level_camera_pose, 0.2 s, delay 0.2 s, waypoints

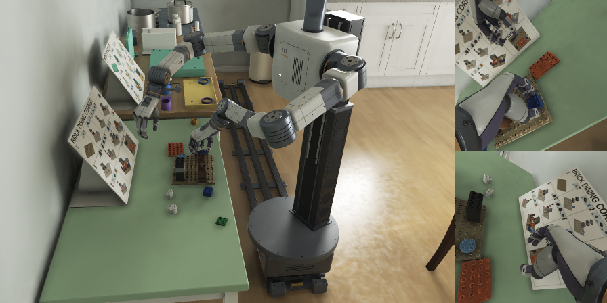R -288 805 1408, 0 100 0, -48 0 -88, 53, tips 15 13 124, 24 81 125, 6 81 125, -10 40 66, -22 39 59. L -84 884 1393, 0 100 0, 100 0 6, 26, tips 15 -25 125, 24 -66 125, 6 -66 126, -10 -43 56, -22 -42 50. Base. Camera 918, 1 53 85, 100 -3 0
R428701602500600500452500412053t500500500i500500500m500500500r500500500l500500500 L479721598500600500600500506026t500500500i500500500m500500500r500500500l500500500 B500500500

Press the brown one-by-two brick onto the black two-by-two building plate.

Rm500501500l501500499 L479724598500600501600500506012t502476493i498512496m499511495r500501500
